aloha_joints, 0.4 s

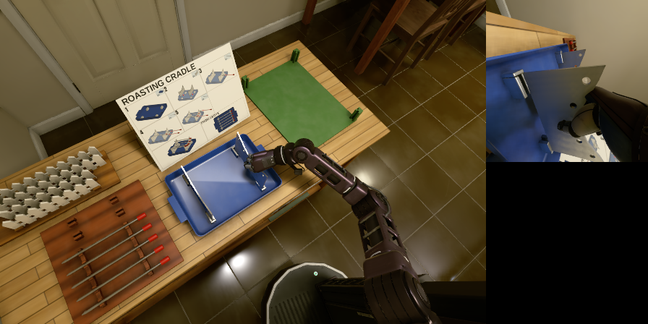R joints -44 32 76 94 85 -56 -88, 169 -640 856, 25 -58 -77, 96 27 11, 0, tips 13 33 105, 20 45 106, 5 45 106, -8 36 47, -18 35 43. Torso joints 621. Base. Camera 375 -308 1695, -20 -37 -91, -94 35 6
[-0.776, 0.556, 1.319, 1.632, 1.490, -0.977, -1.536, 0.00, 0.013, 0.033, 0.105, 0.020, 0.045, 0.106, 0.005, 0.045, 0.106, -0.008, 0.036, 0.047, -0.018, 0.035, 0.043, 0.621, 0.000, 0.000, 0.000]

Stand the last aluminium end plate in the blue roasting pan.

[-0.777, 0.556, 1.319, 1.635, 1.488, -0.978, -1.535, 0.00, 0.014, 0.045, 0.101, 0.019, 0.039, 0.104, 0.004, 0.040, 0.103, -0.008, 0.035, 0.048, -0.018, 0.035, 0.043, 0.621, 0.000, 0.000, 0.000]
